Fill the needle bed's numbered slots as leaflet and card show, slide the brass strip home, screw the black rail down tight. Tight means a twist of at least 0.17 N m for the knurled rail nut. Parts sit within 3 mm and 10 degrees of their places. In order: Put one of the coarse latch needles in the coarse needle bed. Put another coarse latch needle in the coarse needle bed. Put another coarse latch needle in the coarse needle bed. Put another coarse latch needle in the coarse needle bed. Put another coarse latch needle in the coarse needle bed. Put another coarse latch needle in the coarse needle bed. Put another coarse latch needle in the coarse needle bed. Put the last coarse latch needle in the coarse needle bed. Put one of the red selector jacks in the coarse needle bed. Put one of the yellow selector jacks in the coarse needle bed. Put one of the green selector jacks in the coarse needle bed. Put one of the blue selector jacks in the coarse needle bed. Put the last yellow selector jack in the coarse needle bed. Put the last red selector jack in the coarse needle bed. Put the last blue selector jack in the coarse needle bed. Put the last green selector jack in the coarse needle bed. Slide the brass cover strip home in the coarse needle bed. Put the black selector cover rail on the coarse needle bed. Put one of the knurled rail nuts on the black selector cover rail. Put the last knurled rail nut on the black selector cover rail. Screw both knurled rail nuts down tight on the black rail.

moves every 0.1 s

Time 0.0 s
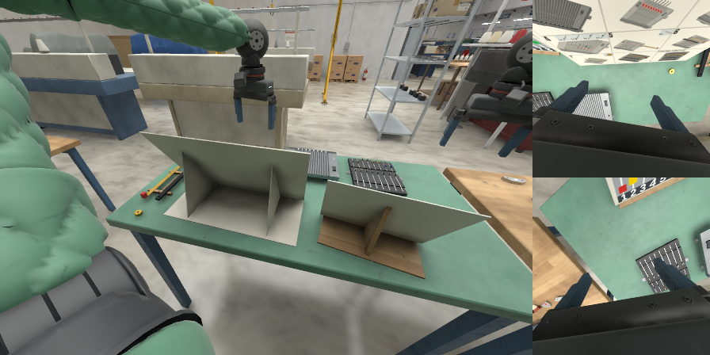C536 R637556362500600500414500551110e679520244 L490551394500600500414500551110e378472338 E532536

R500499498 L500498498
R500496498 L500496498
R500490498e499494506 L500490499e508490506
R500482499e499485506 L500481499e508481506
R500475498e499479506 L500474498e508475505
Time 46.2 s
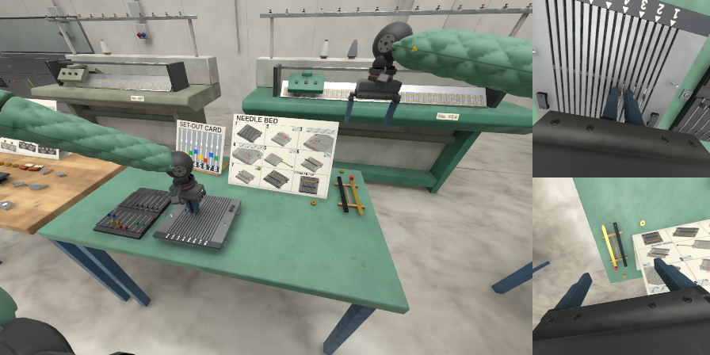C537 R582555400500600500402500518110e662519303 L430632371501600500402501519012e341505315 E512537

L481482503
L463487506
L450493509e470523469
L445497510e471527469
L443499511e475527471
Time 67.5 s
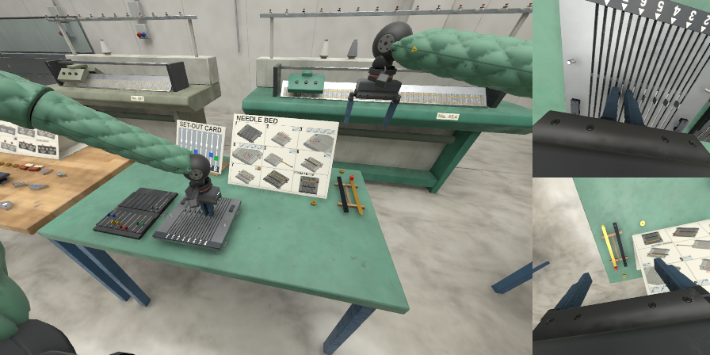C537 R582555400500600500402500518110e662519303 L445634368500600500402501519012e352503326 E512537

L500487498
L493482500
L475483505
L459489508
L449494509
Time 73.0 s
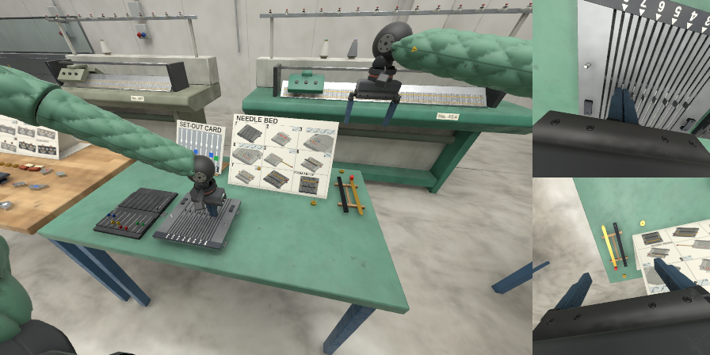C537 R582555400500600500402500518110e662519303 L450633367501600504402500519001e355501328 E512537

L501501499496500501500
hold
hold
hold
hold
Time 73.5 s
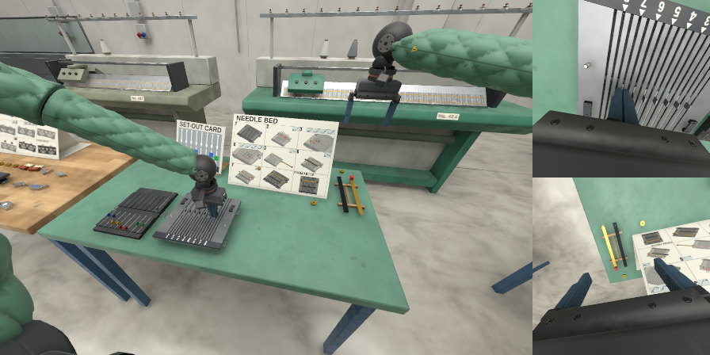C537 R582555400500600500402500518110e662519303 L450634367500600501402500519001e356501329 E512537

L500498499499500500511
hold
hold
hold
L500494499
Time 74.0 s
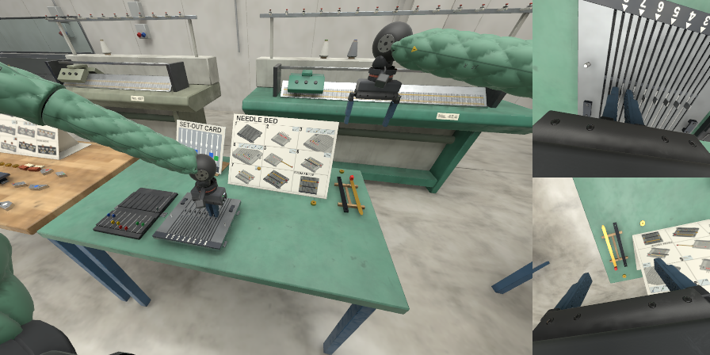C537 R582555400500600500402500518110e662519303 L450634367500600500402500519012e356501329 E512537

L499486499501499501500
L489482501
L471485504
L456491508
L449496509e464520470
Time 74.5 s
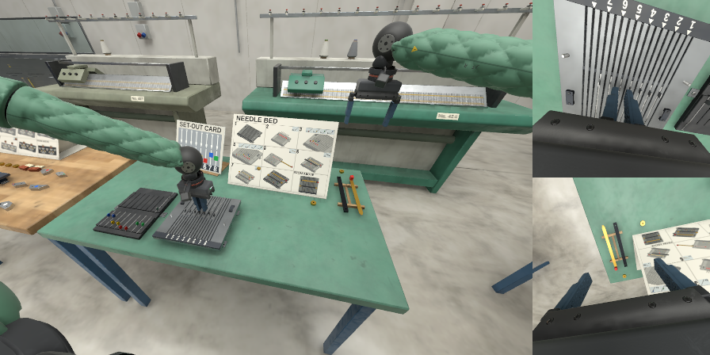C537 R582555400500600500402500518110e661519303 L436628370500600501402500518012e346502319 E512537

L448498510
L448499510
L448499510
L448498510
L448498510
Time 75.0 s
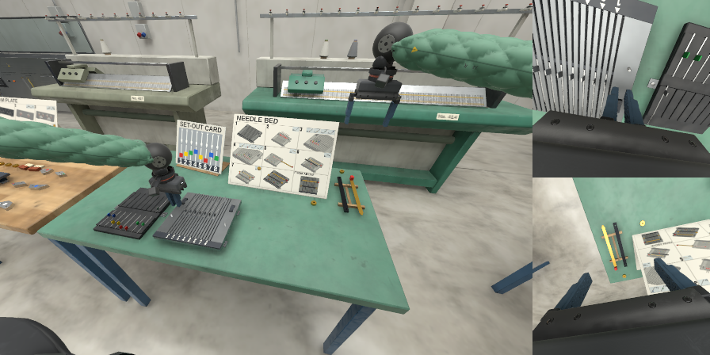C537 R582555400500600500402500518110e662520303 L410628375500600500402500518012e328514299 E512537

L448498509
L449502509
L453509509e487526484
L465514506
L481516502500499501500
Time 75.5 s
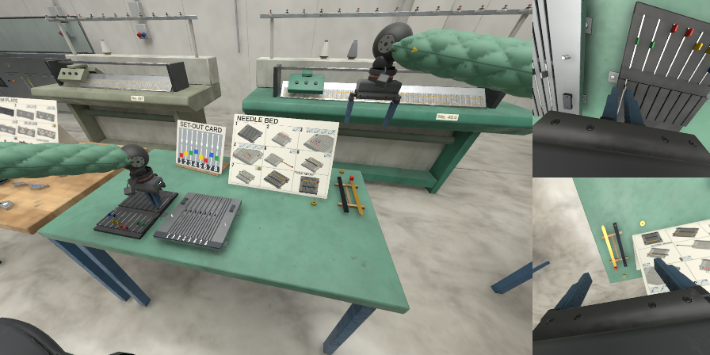C537 R582555400500600500402500518110e663520304 L388633380500600500402500518012e318531285 E512537

L493511500
hold
L501499498
L500498498
hold
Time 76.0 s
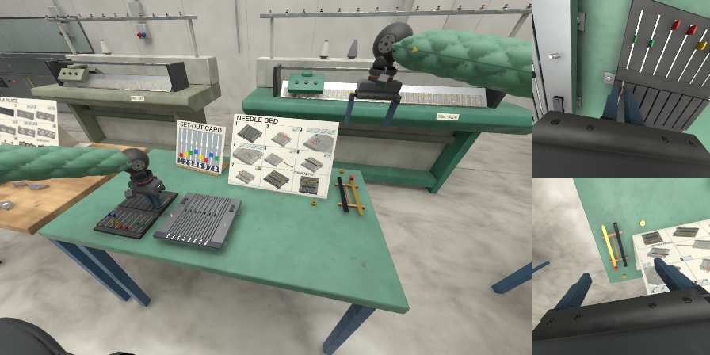C537 R582555400500600500402500518110e662520303 L387636380500600500402500518012e318531285 E512537

L499500498
L500504498
L500507498
L500506498
L500503498500500499488
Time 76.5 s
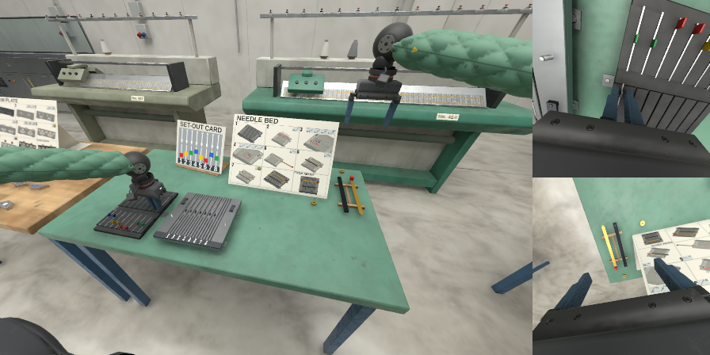C537 R582555400500600500402500518110e662520303 L387639380500600500402500518012e319530287 E512537

L500500498
L499499498500500500500
hold
L500493498
L500484498
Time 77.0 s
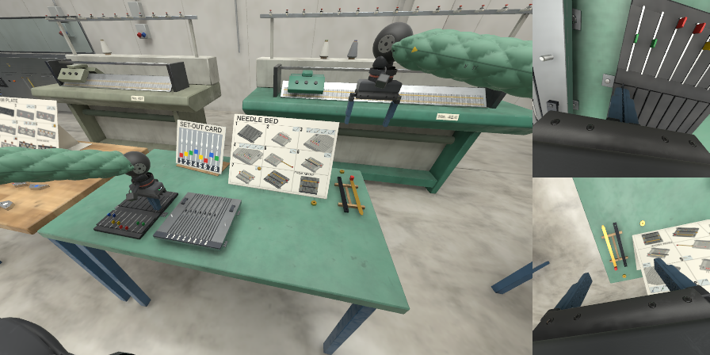C537 R582555400500600500402500518110e662520303 L387638380500600500402500518001e319531286 E512537

L506474497
L516466494
L532469491
L549481488501500500500
L561493485501501500500
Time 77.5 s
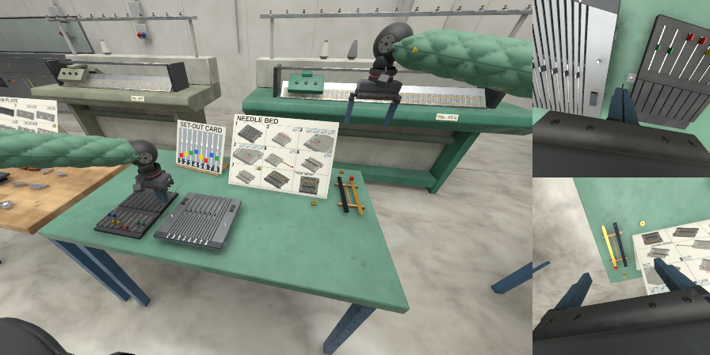C537 R582555400500600500402500518110e663520304 L403626377500600501402500518001e322522290 E512537

L564498485501501500500
L563499485
L563499485501500499500
L565498484502500499500e545475550
L565498484
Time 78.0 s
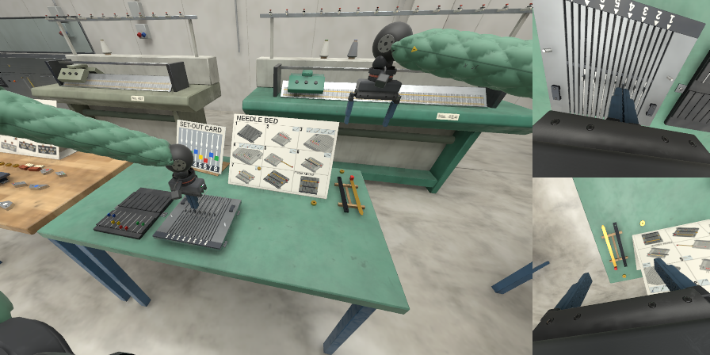C537 R582555400500600500402500518110e662519303 L435626370500600503402499518001e340504312 E512537

L560501485501501499500
L552504488
L537508491501500499500
L519511495
L506509498
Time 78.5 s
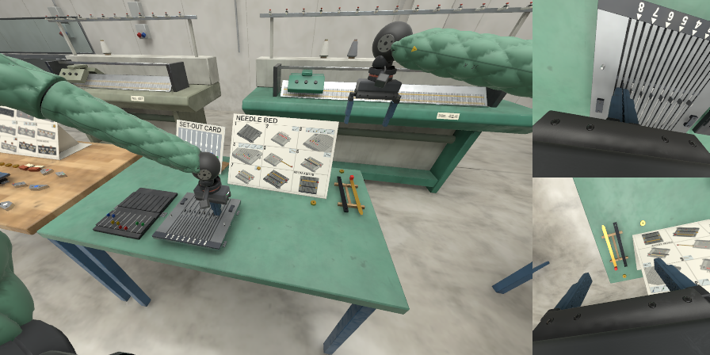C537 R582555400500600500402500518110e661519303 L454630366500600504402499519001e358498330 E512537

hold
L499500499
hold
hold
L501500500
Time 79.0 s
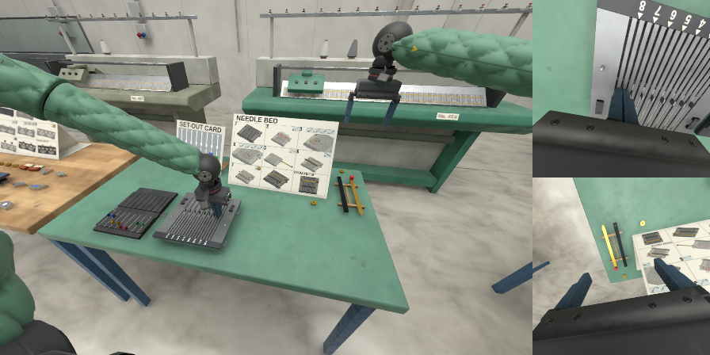C537 R582555400500600500402500518110e662519303 L454631366501600504402500519001e359498331 E512537

L501502500
L501503499
L500502499
L500501499
L500501499499500500500
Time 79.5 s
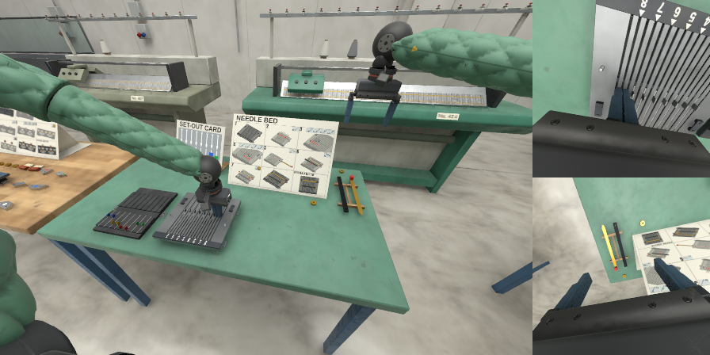C537 R582555400500600500402500518110e662519303 L455633366501600504402500519001e360499332 E512537

L500502498497500500500
L501502499496500500500
L501500499497500500500
hold
hold
hold
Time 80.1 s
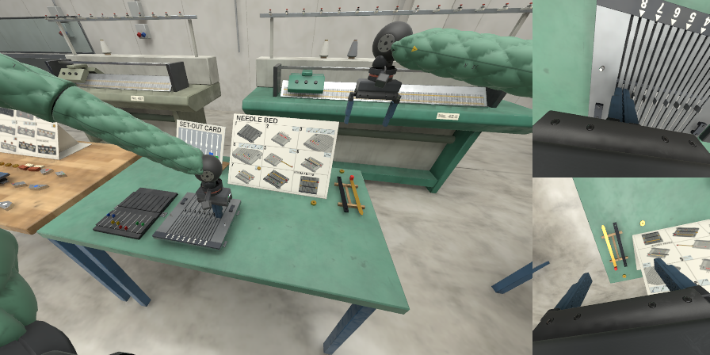C537 R582555400500600500402500518110e662519303 L455634366501600500402501519001e360500333 E512537

L500499499500500501511
L500499499
L500499499500500500500
hold
L500494499
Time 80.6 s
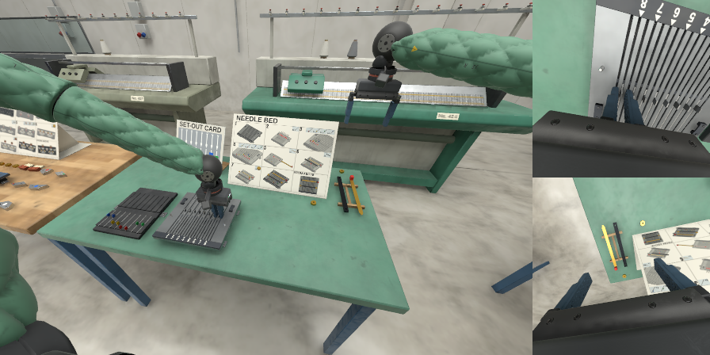C537 R582555400500600500402500518110e661519303 L454634366500600499402501519012e360500333 E512537

L500485499
L489482497
L471485495e472506477
L452491494e457515465
L438495493e449522455
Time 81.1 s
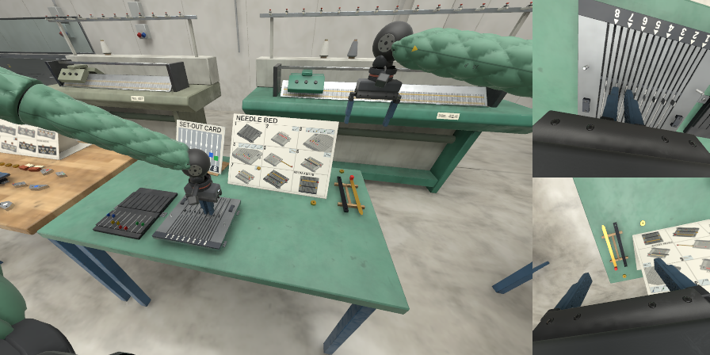C537 R582555400500600500402500518110e661519303 L443628365501600500402501519012e347501320 E512537

L435498493e448528450
L436499493
L442499493500499501500
L459498495
L471499496
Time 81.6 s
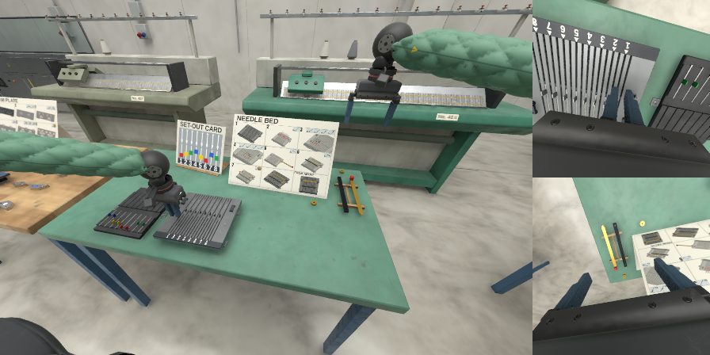C537 R582555400500600500402500518110e663520304 L415628362502600500402502518012e324520292 E512537

L476498497
L476498497
L476498496e490514482
L476498495e496496487
L474497495e502477491
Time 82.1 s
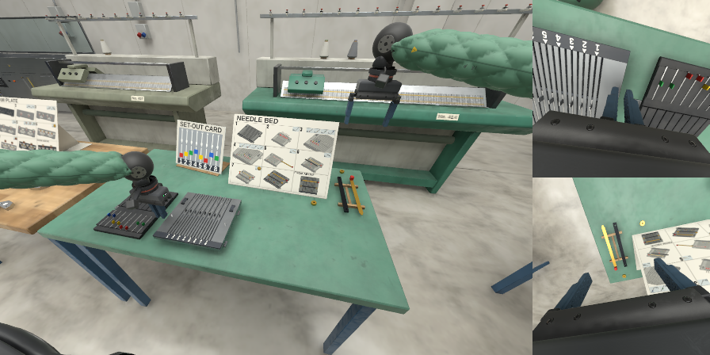C537 R582555400500600500402500518110e662520304 L403628361501600500402501518012e316529279 E512537

L474497495e507463495
L474498495e509464497
L474498496e506475495
L469498496e503481490
L455499494e503477483
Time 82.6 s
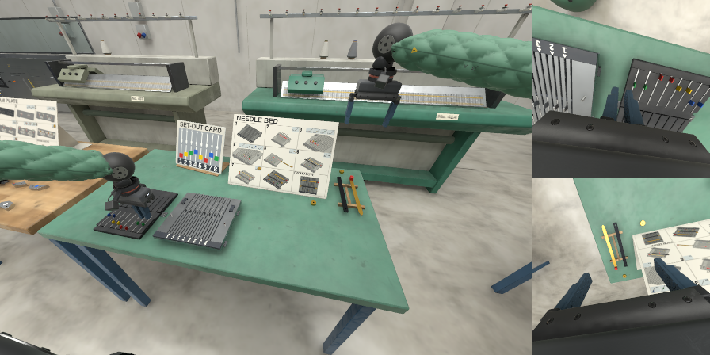C537 R582555400500600500402500518110e662520304 L388628359501600500402501518012e319509273 E512537

L443500492e504475480
L446506493
L457512494
L476516496500500501500e493516499
L490515498e491523502
